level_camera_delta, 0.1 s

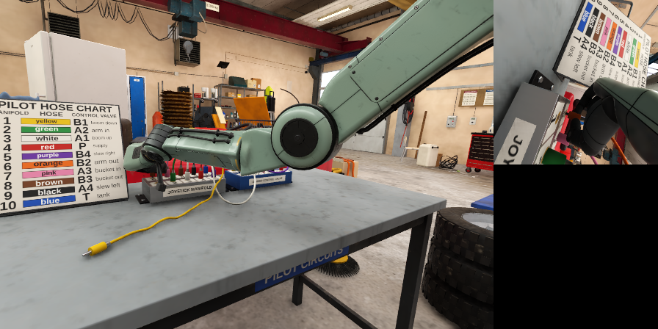R -298 172 787, 8 42 90, -100 -2 10, 2, tips 22 39 127, 25 67 130, 8 54 76, -13 51 67. Camera 1100, 1 18 98, 100 -4 0

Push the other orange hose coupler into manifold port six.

R501503500500500502498t503521489i505478486m500500500r500500500
